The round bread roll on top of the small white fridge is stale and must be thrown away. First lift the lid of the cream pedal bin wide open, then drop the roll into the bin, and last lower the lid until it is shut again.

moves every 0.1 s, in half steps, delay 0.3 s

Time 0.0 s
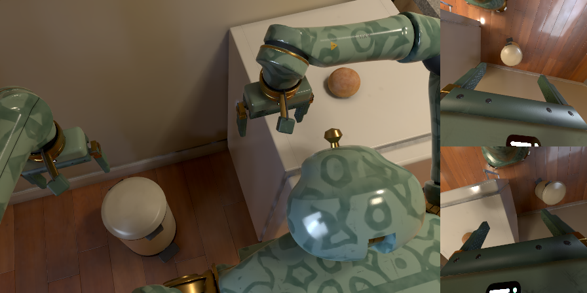C563 R522661344501600500404501472110e593616354 L426662316500600499404500472110e422612244

hold
R500504500 L500504500
R500516502e499514506 L500516502e503510503
R500532502e500528510 L500532502e499532506
R501544504498500500500e498540516 L497548505498500500500e500538508
R500552502e497546520 L494564515494500499500e497538522
R500550500e497544520 L496566517494500499500e492540531
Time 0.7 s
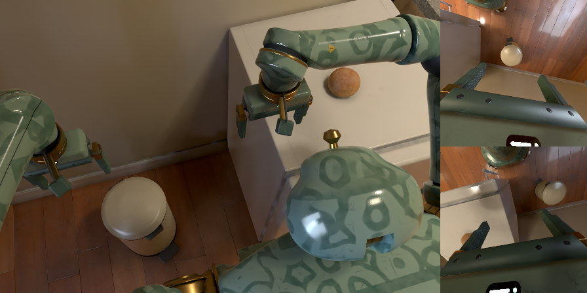C563 R522664344501600500404501472110e592617355 L426665316500600499404500472110e422613244

R500540500e498538516 L496556516494500499500e493540527
R500536498e496540516 L495554513494500499500e493542527
R502538499e496542517 L496556516494500499500e493544529
R502542500e495544519 L496560517494500499500e490546531
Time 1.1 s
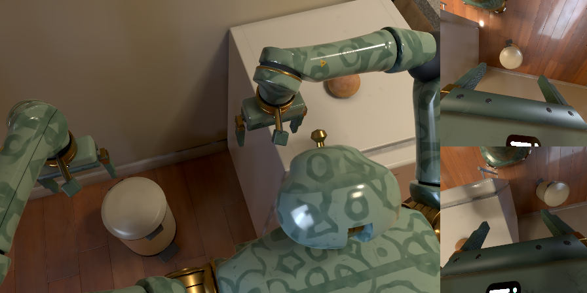C563 R522674345501600499404501472110e592626359 L425677319501600496404500472110e421622249

R500536498e496540517 L496554516494500499500e491544529
R501536496e494538517 L497554514494500499500e493542529
R501536496e494538517 L497554512494500499500e493542527
R501534496e494538515 L497552512494500499500e493542527
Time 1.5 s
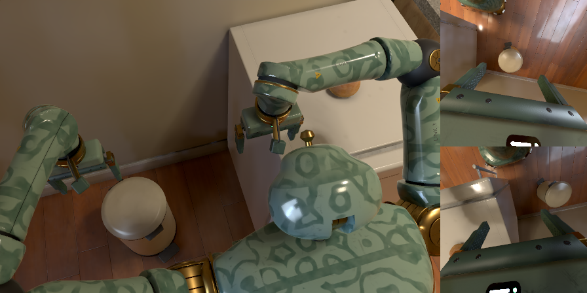C563 R522684345501600499404501472110e591636363 L424692323502600491404500472110e419631255

R501524496e495532513 L498540510494500499500e497538520
R503508495502500500500e499516506 L499520504e499522512
hold
hold
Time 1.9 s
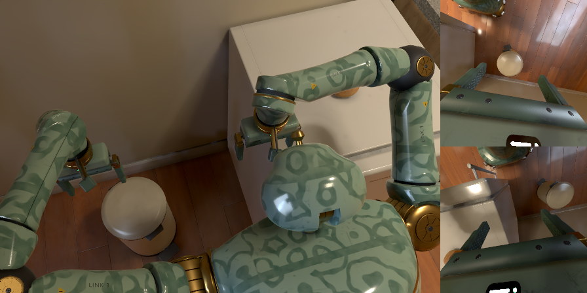C563 R522691345501600499404501472110e590644366 L423702326503599487404499472110e418641261

L500500500
L500502502
hold
R517498515498508501500 L495522497503504503500
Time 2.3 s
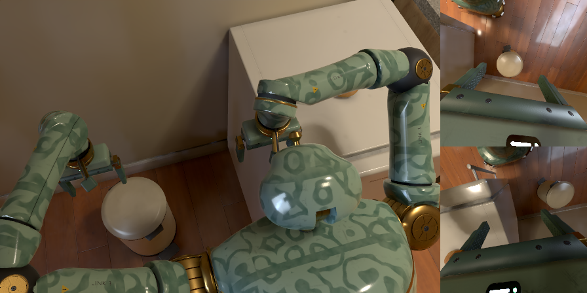C563 R522692344501600500404501472110e590646367 L423704326503599485404499472110e418643262

R540496539496518501500 L487556495504512507500
R559494560494526500500 L481582495505518512500
R569492569493532502500 L477594494507520514500e459574490
R573490572493536502500 L475598494508522516500e460584488
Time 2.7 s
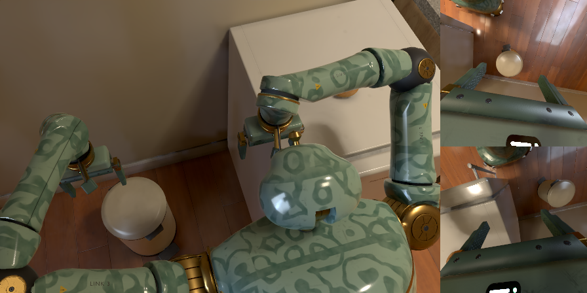C563 R525692347500600499403500476110e592646368 L422708326502599487403498475110e417645262

R573490572494536500500 L475600494508524516500e466588487
R574490574494534500500 L475600494508524516500e471592483
R574490574491534502500 L475600494508522516500e477600484
R575490572491536502500 L479602495510524517500e486598480
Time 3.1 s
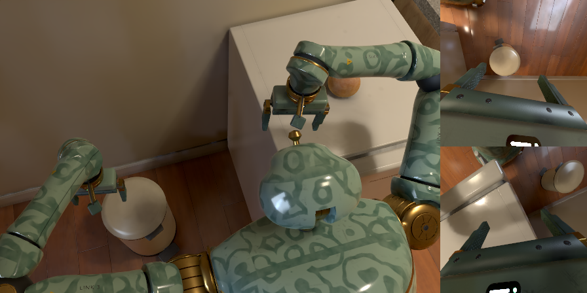C563 R540690362497600493400497501110e610650369 L417729325489599492401489490110e408660260

R572490574494536500500 L484602496510524519500e491576485
R572490574494534500500 L492600498510526519500
R574490574494534500500 L499602498508526518500
R574492574494536500500 L506602500510528519500
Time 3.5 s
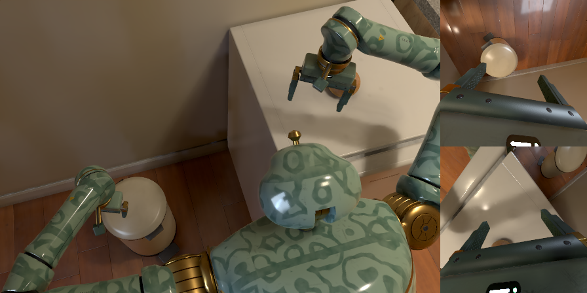C563 R556688378493599488404496527110e625654366 L412752324477597502403477507110e403681256

R572490576494536500500 L514602501509528521500
R572490576494534500500 L522596501509528521500e521604483
R572490574494534500500 L528594503512528519500
R561492563494530500500 L534592504512528519500
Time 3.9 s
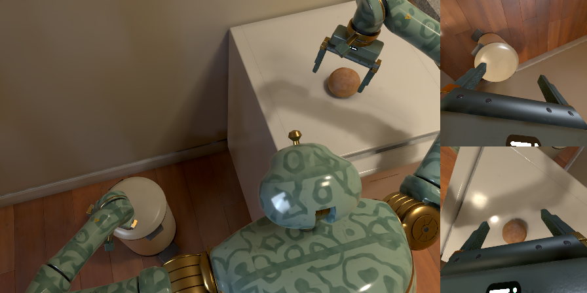C563 R572687394488598484414497551110e634656362 L412774324466593514410463524110e403697254

R546492547496522501500 L540588504509528521500
R528494530498514500500 L544586505509528521500
L546584505509528521500
L549584504510528519500
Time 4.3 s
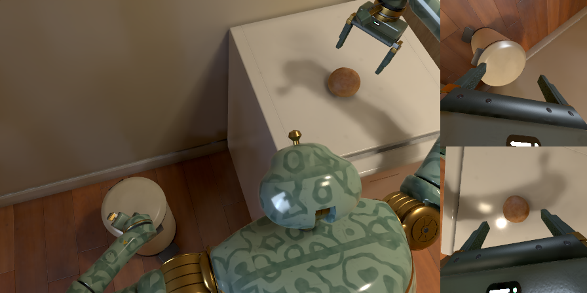C563 R587685408482597482429500570110e635656362 L420795325457586529423449538110e410719250

L549584504510530519500
L542572504508526516500e538546505
L532554502507518512500
L518532500504512507500
